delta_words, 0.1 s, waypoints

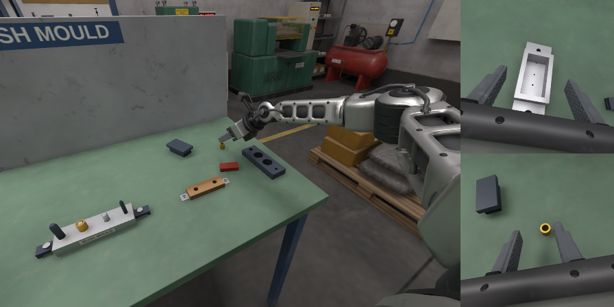R -12 364 616, -60 65 46, 61 0 79, 46. L -563 364 162, -28 64 71, 93 0 37, 84. Base. Camera 1316, 0 58 81, 100 0 0

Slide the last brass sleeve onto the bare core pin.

R right 6 down 13 away 7 cw 1 L right 1 up 1 tipaway 0 B500500500
